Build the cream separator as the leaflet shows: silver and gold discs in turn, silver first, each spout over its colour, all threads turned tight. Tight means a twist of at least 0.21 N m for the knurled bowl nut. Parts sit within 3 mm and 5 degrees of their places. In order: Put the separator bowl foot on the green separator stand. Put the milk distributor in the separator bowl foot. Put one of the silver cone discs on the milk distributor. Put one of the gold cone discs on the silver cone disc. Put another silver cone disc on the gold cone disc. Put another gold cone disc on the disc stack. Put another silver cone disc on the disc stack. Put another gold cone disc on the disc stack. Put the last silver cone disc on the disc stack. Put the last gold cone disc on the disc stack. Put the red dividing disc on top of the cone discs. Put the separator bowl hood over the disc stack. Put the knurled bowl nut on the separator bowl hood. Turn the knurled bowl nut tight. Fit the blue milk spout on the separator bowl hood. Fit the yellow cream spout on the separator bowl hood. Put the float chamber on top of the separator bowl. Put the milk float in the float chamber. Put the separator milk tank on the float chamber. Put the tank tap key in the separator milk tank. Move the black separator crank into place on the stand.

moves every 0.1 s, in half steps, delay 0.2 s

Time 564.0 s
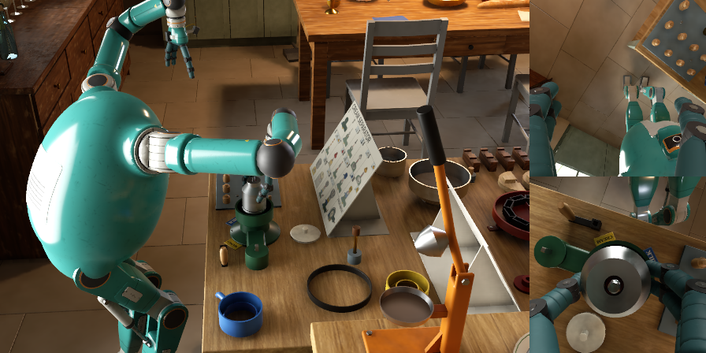C531 R486751638461591483457499590063t500457645i512536647m488537646e502689574 L424696749501600501559500419126t500575645i512426647m488426647e368673783

Rt500511499i500491499m500492499
Rt500499500i500499500m500499500
Rt500499500i500501500m500502500
R500494500t500498500i500503500m500503500
R500480500t500497500i500504500m500504500
R500464500t500493500i500512500m500510500
R500444500t500491500i500513500m500511500
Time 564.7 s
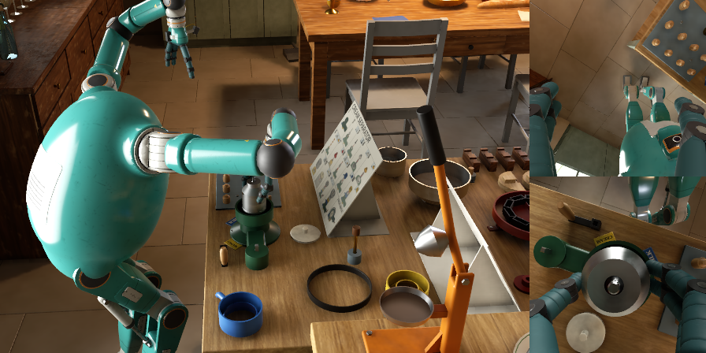C531 R486751638462591483457499590068t500454645i512538647m488540647e502689574 L424696749501600501559500419126t500575645i512426647m488426647e368673783

R500426503t500495500i500510500
R498420509502500494500t500499500
R496420517505500488500
R493410531509500479500
R488398542514500470500e503460528
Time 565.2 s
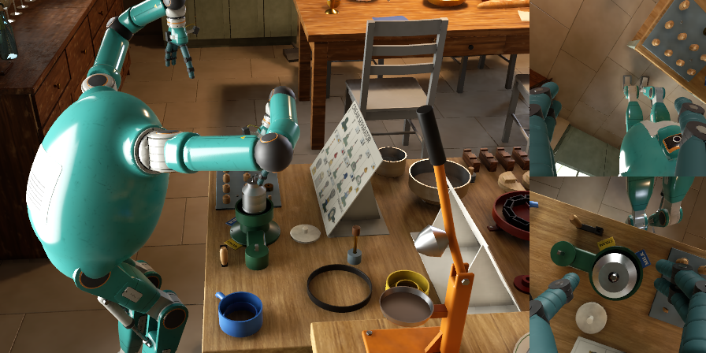C531 R486733640465592484457499590087t500447645i512551647m488550647e501685574 L424696749501600501559500419126t500575645i512426647m488426647e368673783

R486394548516500464500
R486396551516500464500
R488406549514500470500
R490422541511500478500
R493446531506500489500
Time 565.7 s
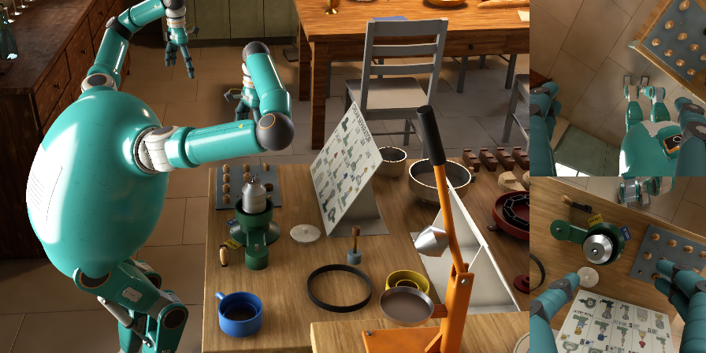C531 R484706652493600497456499590086t500447645i512551647m488551647e502675583 L423696749501600501559500419126t500575645i512426647m488426647e368673783

R496466517503500497500
R498484509
hold
hold
hold
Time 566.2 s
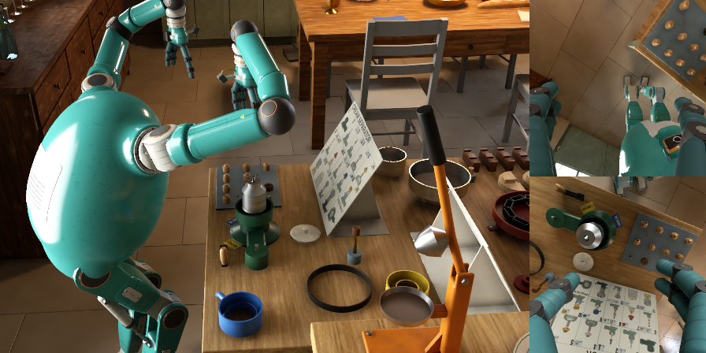C531 R482695657500600501457499590086t500447645i512551647m488551647e503669592 L424696749501600501559500419126t500575645i512426647m488426647e368673783

B500499498
B498496494
B496492488
B493488481
B491484474
B489480468
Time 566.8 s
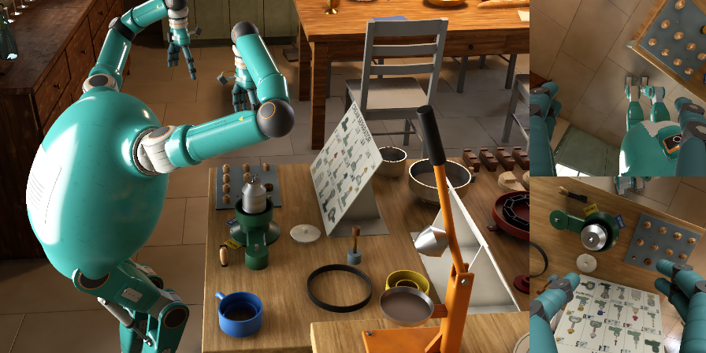C531 R483696653500600501459499591086t500447645i512551647m488551647e503669588 L426696746501600501557500418126t500575645i512426647m488426647e370673782

B487476463
B484473457
B483471453
B482469449
B480466446
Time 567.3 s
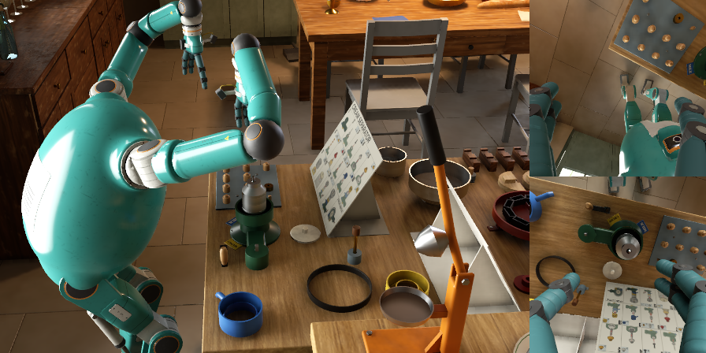C531 R484696625500600501471499596086t500447645i512551647m488551647e495669561 L440696724501600500545500411126t500575645i512426647m488426647e388673769

B479465443
B478463440
B478463440
B478462439
B478463439
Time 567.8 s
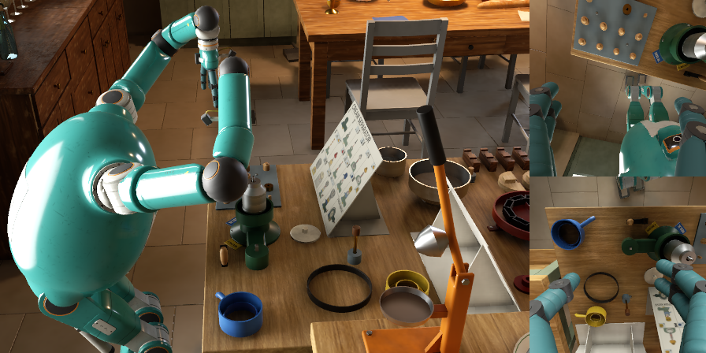C531 R477696582500600501492499600086t500447645i512551647m488551647e476669518 L456696688501600500525500403126t500575645i512426647m488426647e414673744

B478464440
B479464442
B480466445
B481468449
B483470452
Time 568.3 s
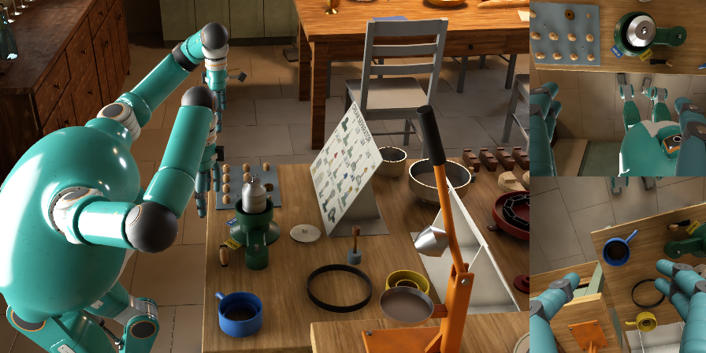C531 R463696543501600501512499599086t500447645i512551647m488551647e445669477 L463696652501600500505500400126t500575645i512426647m488426647e435673711

B485473456
B486476461
B488479467
B491483473
B493487479
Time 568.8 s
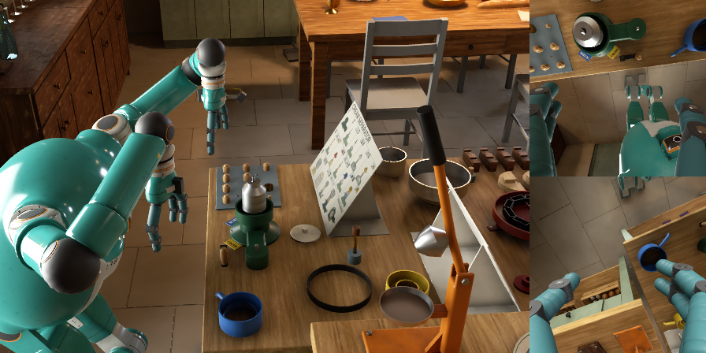C531 R443696510501600501530499595086t500447645i512551647m488551647e416669450 L463696617501600500487500401126t500575645i512426647m488426647e446673683

B495491486
B497495492
hold
hold
hold
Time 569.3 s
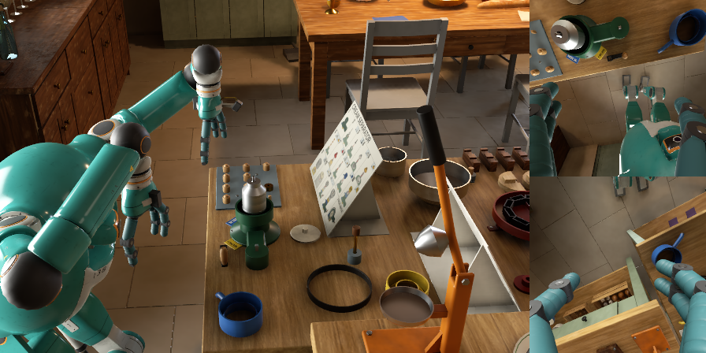C531 R435696501501600501536499593086t500447645i512551647m488551647e402669441 L462696606501600500481500402126t500575645i512426647m488426647e449673671

hold
hold
L504510511500496500500t500496500i500504500m500504500e484496516
L510522526500490500500t500488500i500512500m500512500e473498530
L515534541500476500500t500488500i500512500m500512500e465506539
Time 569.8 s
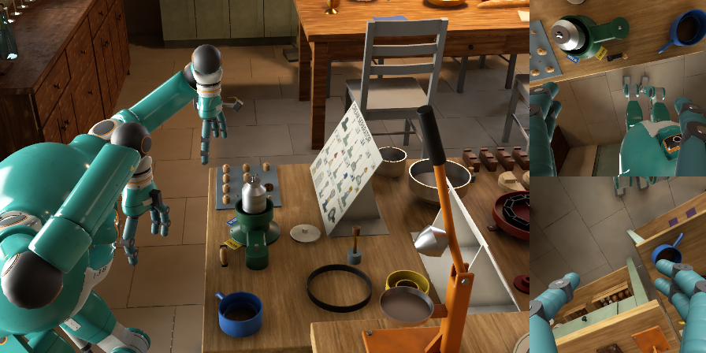C531 R436696501501600501536499593086t500447645i512551647m488551647e402669441 L462696607501600500481500402126t500575645i512426647m488426647e449673671

L521544553500460500500t500490500i500511500m500511500
L527552561500440500500t500493500i500511500m500511500
L529554565500428500500t500494500i500511500m500511500
L527554564502422501500t500494500i500511500m500511500
L526550563502420501500t500494500i500511500m500511500
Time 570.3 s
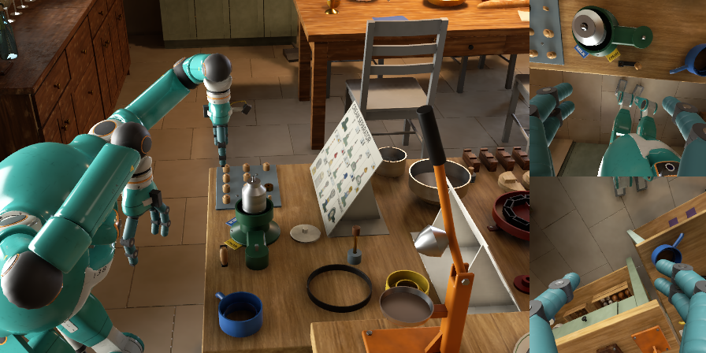C531 R436696501501600501536499593086t500447645i512551647m488551647e402669441 L467707620501600500518500402099t500560646i512443647m488443647e439675681

L525548557501420498500t500493500i500511500m500511500
L524546553501422498500t500492500i500511500m500511500
L522544552502422501500t500491500i500512500m500512500
L520542551502422501500t500491500i500512500m500512500
L520542551500420500500t500491500i500505500m500505500
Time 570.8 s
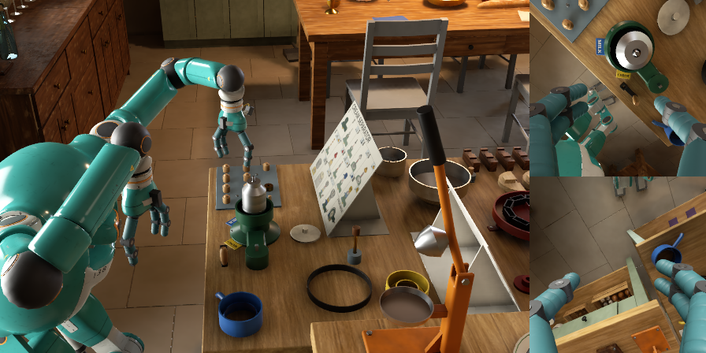C531 R436696501501600501536499593086t500447645i512551647m488551647e402669441 L474720636500600501579501439073t500550646i512459647m488459647e428678690

L519540549500420500500t500492500i500505500m500505500
L519540547500422500500t500489500
L520540548502422501500t500498499i500503499m500503499
L519542547502420501500t500488498i500511498m500511498
L517542548500420500500t500498500i500501500m500501500
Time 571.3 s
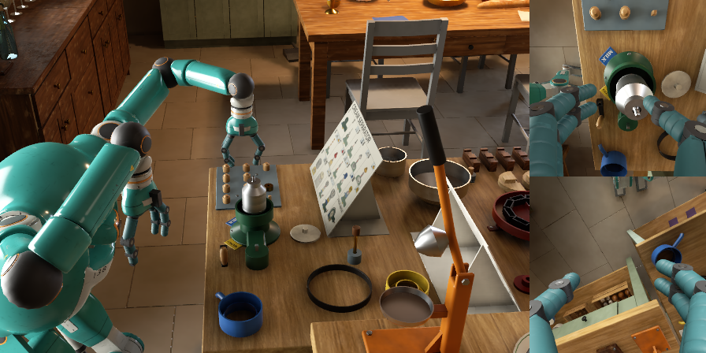C531 R436696501501600501536499593086t500447645i512551647m488551647e402669441 L479731649499600500600501507050t500536646i512469647m488469647e421679693

L517542548500422500500t500487498i500508499m500507499
L517540548500420500500t500500501i500496501m500496501
L519542549500420500500
L518544551500420500500t500504501
L519546552500420500500
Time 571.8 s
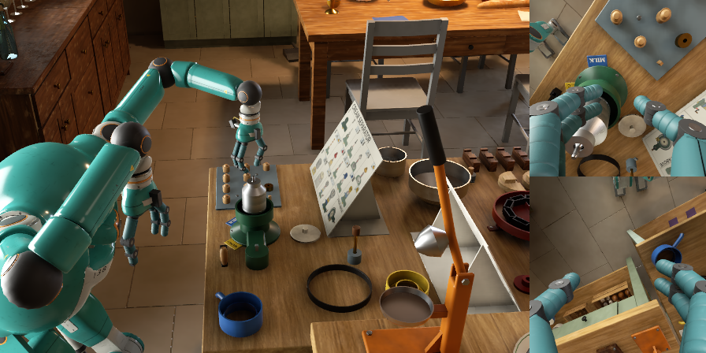C531 R436696501501600501536499593086t500447645i512551647m488551647e402669441 L484742662498600499569502573037t500528645i512474646m488474646e418680695

L518548554500420500500
L519550555500422500500
L521552559500422500500
L523558563500422500500
L522562567500422500500
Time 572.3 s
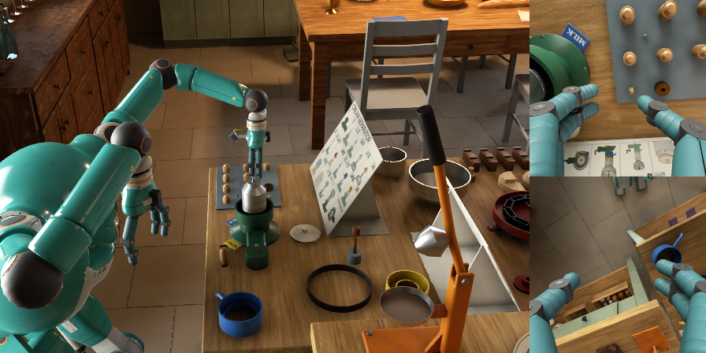C531 R436696501501600501536499593086t500447645i512551647m488551647e402669441 L489755677500600498502502600043t500531646i512471647m488471647e418681695

L522564567500434500500
L522560565501450498500
L518552554501472498500e526520493
L514542540e524518493
L509530520e518512494
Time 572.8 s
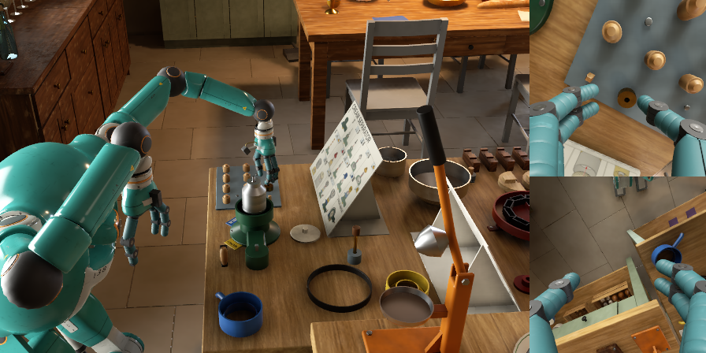C531 R436696501501600501536499593086t500447645i512551647m488551647e402669441 L495771694501600498446503584043t500531646i512471647m488471647e423687695

L502526507
L503510500
L500504500500500500500
hold
hold
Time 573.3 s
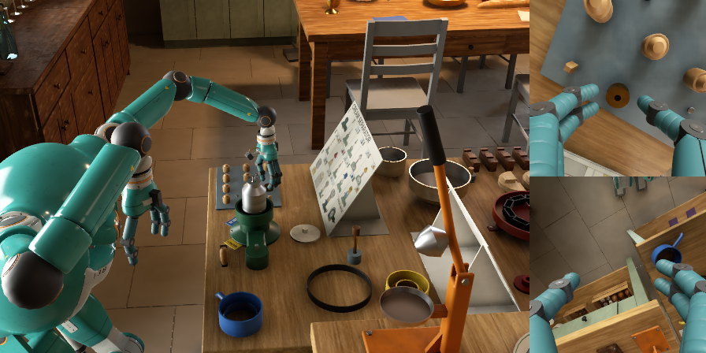C531 R436696501501600501536499593086t500447645i512551647m488551647e402669441 L496778698502600498445503583043t500531646i512471647m488471647e427690693

L500510500t500494500i500505500m500505500
L500518503
L500522503i500505500m500505500
L502518501t500494500i500506500m500505500
L502510501t500494500i500505500m500505500
Li500505500m500505500
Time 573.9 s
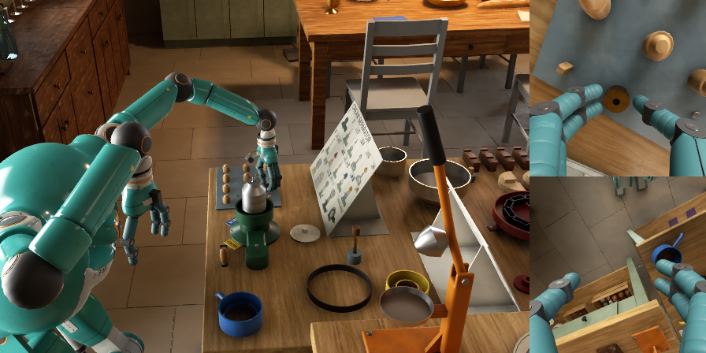C531 R436696501501600501536499593086t500447645i512551647m488551647e402669441 L496781699502600498445503584033t500526646i512475647m488475647e428691693

Lt500494500i500506500m500505500
Lt500499500i500506500m500501500
Lt500497499i500502499m500503499
Lt500492497i500505498m500506498
Lt500489496i500506497m500508497
L500498500
L500486500i500507498m500508498
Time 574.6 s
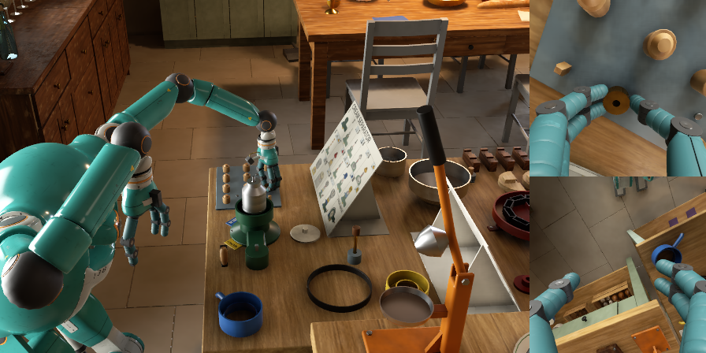C531 R436696501501600501536499593086t500447645i512551647m488551647e402669441 L496782699502600498445503584023t500521646i512481647m488480647e429691693

L500472497
L497460487
L496450473500504500500
L493430452500508500500t500489496i500508497m500509497
L488412436500514500500t500487495m500510496
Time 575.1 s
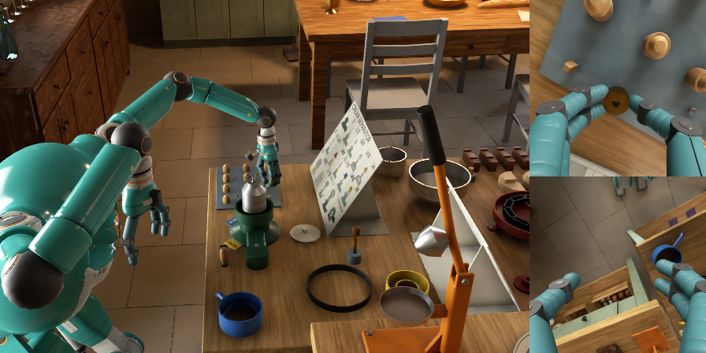C531 R436696501501600501536499593086t500447645i512551647m488551647e402669441 L496777698502600498445503584022t500520646i512481647m488480647e427689693

L486402426500518500500t500486495i500510497m500511496
L485400420499520502500i500509497
L485400418499522502500
L485402415499522502500
L486406410499522502500
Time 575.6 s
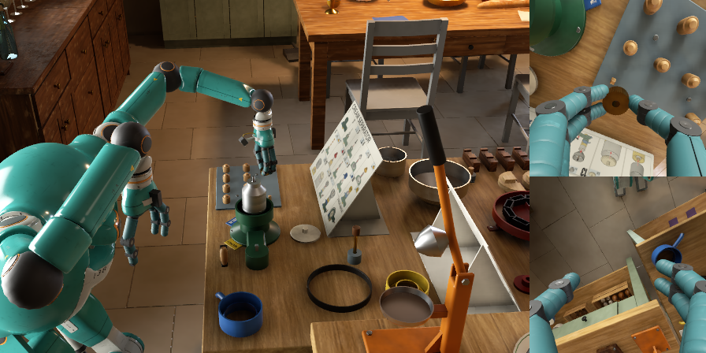C531 R436696501501600501536499593086t500447645i512551647m488551647e402669441 L493754681502600498456503590021t500519645i512482646m488480646e420682695

L484412406499522502500
L483424401500520500500
L483440395500516500500
L485472402499512502500
L487502419499508502500e534498481
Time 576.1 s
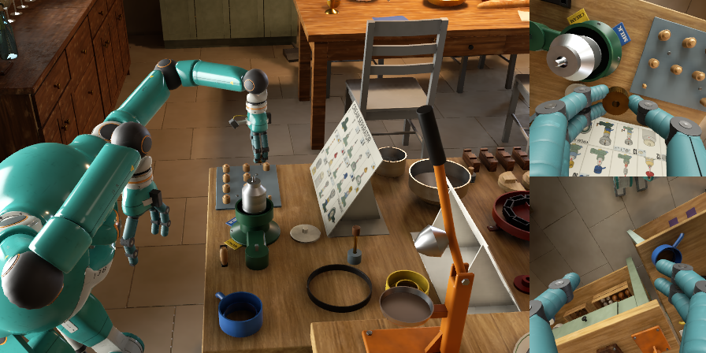C531 R436696501501600501536499593086t500447645i512551647m488551647e402669441 L489730656501600498475503597021t500519645i512482646m488480646e423680693

L492522450
L496524476
L498518493
hold
hold
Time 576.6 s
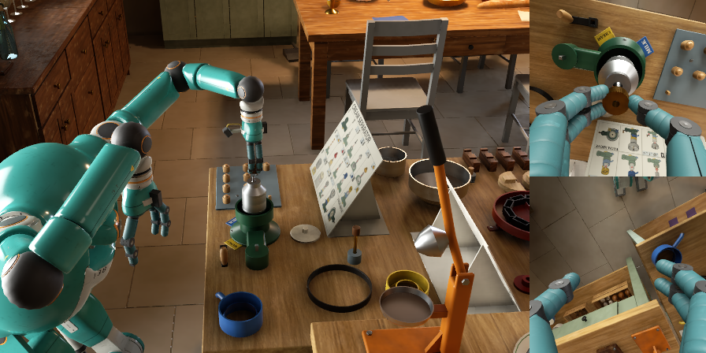C531 R436696501501600501536499593086t500447645i512551647m488551647e402669441 L487730639501600497481503598021t500519645i512482646m488480646e431681689

hold
L500502500
L499506502502500501500
L499508502
L499510502503500500500
L499510502
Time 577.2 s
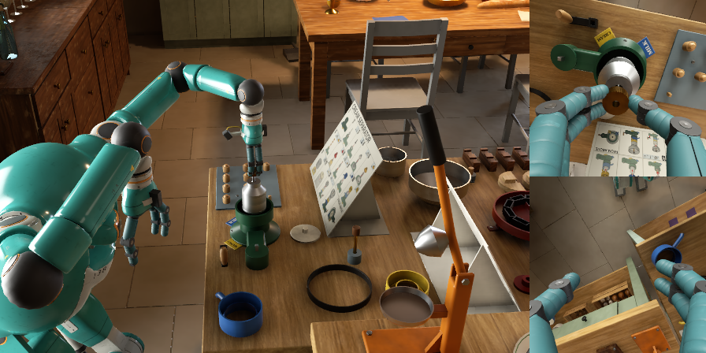C531 R436696501501600501536499593086t500447645i512551647m488551647e402669441 L486732639500600498481502598021t500519645i512482646m488480646e431681689

L499510502
L500510500
L500510500
L500510500
L500510500
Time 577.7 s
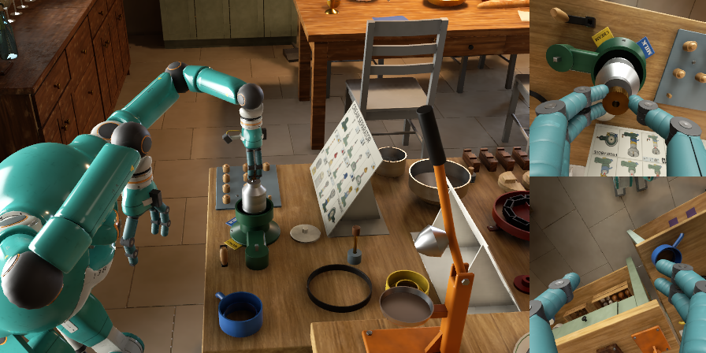C531 R436696501501600501536499593086t500447645i512551647m488551647e402669441 L486735639501600499481502598021t500519645i512482646m488480646e431681689

L500510500
L500510500
L500500500
hold
hold
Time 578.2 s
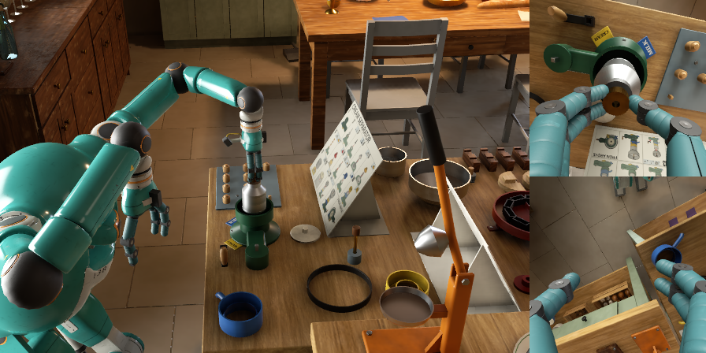C531 R435696501501600501536499593086t500447645i512551647m488551647e402669441 L486737639501600499481502598021t500519645i512482646m488481646e431682689

hold
hold
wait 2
L500500500500514500500
L502500501500536500500
L502502501500558500500
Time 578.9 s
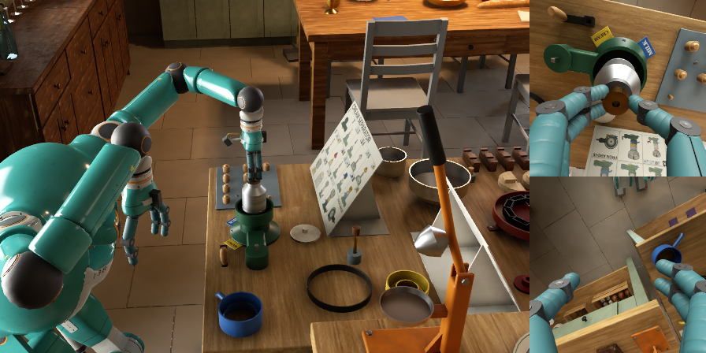C531 R436696501501600501536499593086t500447645i512551647m488551647e402669441 L486737639501600499482502598021t500519645i512482646m488481646e431682689

L503502500500578500500
L503502500500590500500
L501500498500592500500
L501502498500592500500
L502502501498594499500
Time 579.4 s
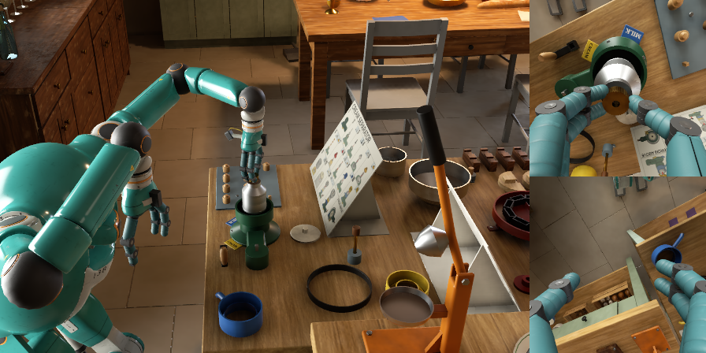C531 R436696501501600501536499593086t500447645i512551647m488551647e402669441 L487737639500600499537501593021t500519645i512482646m488481646e432683689

L500502500498594499500
L501502498500592500500
L501502498500592500500
L501502498498594499500
L500500497498594499500
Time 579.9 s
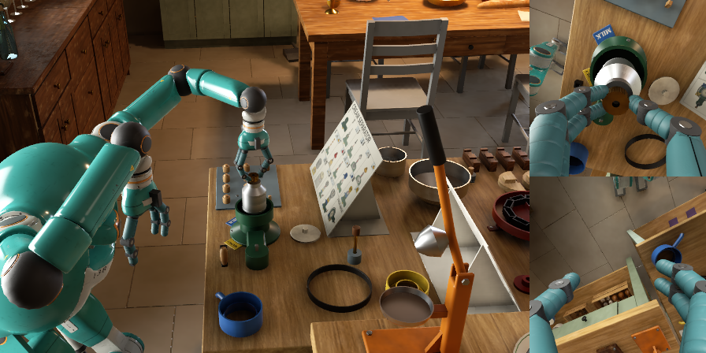C531 R436696501501600501536499593086t500447645i512551647m488551647e402669441 L487737639498600500597502526021t500519645i512482646m488481646e433684689

L500502497501592498500
L500502497501592498500
L500502497498594499500
L498502499498594499500
L500502500500592500500
